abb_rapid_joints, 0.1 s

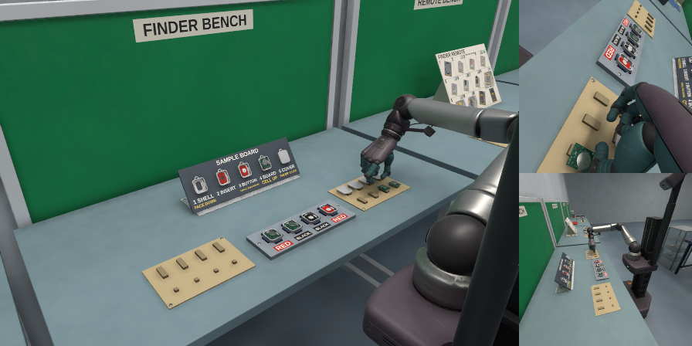R joints 83 67 81 81 -29 89 -97, 431 -235 41, 0 1 -100, 0 100 1, 17, tips 17 24 106, 17 69 108, 7 44 74, -10 40 66, -22 39 59. Torso joints 524. Base. Camera -222 682 625, 72 -53 -46, -60 -80 -1
MoveAbsJ [83.3,67.0,81.2,81.4,-28.7,89.0,-96.9], vmax, fine, tool0;
g_MoveTo 17.0;
Set_thumb [16.9,24.3,106.4];
Set_index [16.9,69.0,108.0];
Set_middle [6.6,43.6,74.5];
Set_ring [-9.6,40.2,66.0];
Set_little [-21.7,38.7,59.3];
Set_torso [524.1];
Set_base [0.0,0.0,0.0];

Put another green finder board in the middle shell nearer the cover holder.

MoveAbsJ [82.9,69.0,79.0,77.0,-30.6,91.2,-100.7], vmax, fine, tool0;
Set_thumb [16.8,24.3,106.4];
Set_index [16.8,69.1,107.9];
Set_middle [6.6,43.6,73.7];
Set_ring [-9.6,40.2,66.1];
Set_little [-21.5,38.7,59.4];
Set_base [0.0,0.2,0.0];
